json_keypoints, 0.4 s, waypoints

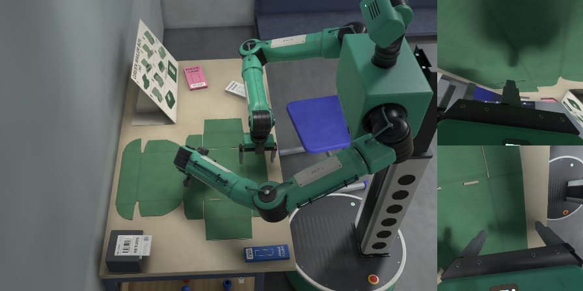R 444 -4 51, 4 0 -100, -100 -4 -4, 110. L 628 -6 57, -37 -57 -73, 81 -58 4, 0. Base. Camera 593 1193 1441, 0 -68 -74, -100 3 -3
{"right": {"points": [439.9, -4.6, 170.8, 509.3, -1.7, 53.3, 379.4, -6.4, 48.5]}, "left": {"points": [672.0, 62.6, 145.4, 635.8, -11.4, 57.7, 619.5, 0.1, 56.9]}, "base": [0.0, 0.0, 0.000]}

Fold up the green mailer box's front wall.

{"right": {"points": [444.2, -4.2, 151.7, 513.6, -1.4, 34.2, 383.7, -6.1, 29.4]}, "left": {"points": [670.3, 61.5, 127.1, 634.2, -12.6, 39.3, 617.9, -1.0, 38.5]}, "base": [-0.1, 0.1, 0.000]}
